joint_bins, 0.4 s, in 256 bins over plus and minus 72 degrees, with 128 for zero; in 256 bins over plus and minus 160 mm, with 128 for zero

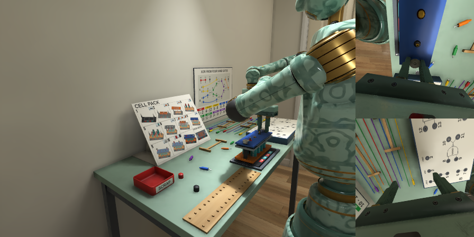R joints 118 72 -122 113 -116 91 -71, 421 -378 157, 0 0 -100, -99 12 0, 92. L joints 66 -10 -83 98 109 -133 -134, 295 -121 104, 0 0 -100, 97 -24 0, 24. Torso joints 327. Base. Camera 97 857 388, 57 -79 -22, -82 -58 -5

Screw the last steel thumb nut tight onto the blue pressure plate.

128 128 128 128 128 128 128 212 128 128 128 128 128 128 126 0 128 128 128 128
